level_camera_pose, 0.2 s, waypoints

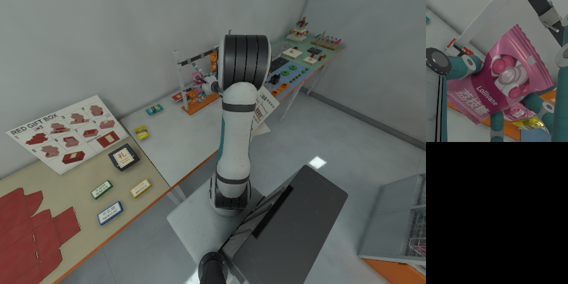R -73 503 792, -56 31 76, 82 12 56, 69, tips 0 -42 147, 104 -34 137, 25 35 146, -25 35 146, -109 -36 133. Base. Camera 799, 0 82 57, 100 0 0
R482626448444531576582512556069t500500500i500500500m500500500r500500500l500500500 B500500500

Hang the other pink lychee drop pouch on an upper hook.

R479622453434525571574501568067t500501500i505498496
